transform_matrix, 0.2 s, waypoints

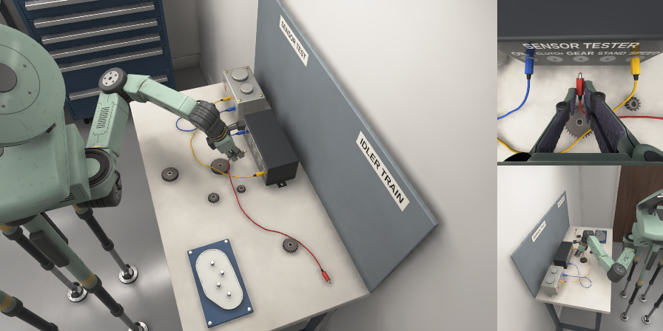R 663 68 62, 41 5 -91, 1 -100 -4, 13. Base. Camera 413 -673 1073, 22 54 -81, 94 -33 4
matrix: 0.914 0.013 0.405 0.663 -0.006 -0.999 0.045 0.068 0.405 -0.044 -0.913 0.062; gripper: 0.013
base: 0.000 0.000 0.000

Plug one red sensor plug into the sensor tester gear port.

matrix: 0.965 0.008 0.261 0.675 0.003 -1.000 0.018 0.068 0.261 -0.017 -0.965 0.060; gripper: 0.000
base: 0.000 0.000 0.001
